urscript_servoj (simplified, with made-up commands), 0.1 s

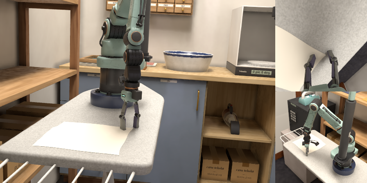R joints -31 46 -14 122 -10 12 -20, 294 112 895, 1 -1 -100, -69 72 -1, 36. Camera 1222 235 1179, -98 -11 -19, -12 99 5
servoj([-0.5494, 0.8101, -0.2386, 2.1363, -0.1672, 0.2013, -0.3463])
rq_move(154)

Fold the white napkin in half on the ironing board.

servoj([-0.5432, 0.8182, -0.2374, 2.1295, -0.1742, 0.2050, -0.3491])
rq_move(173)
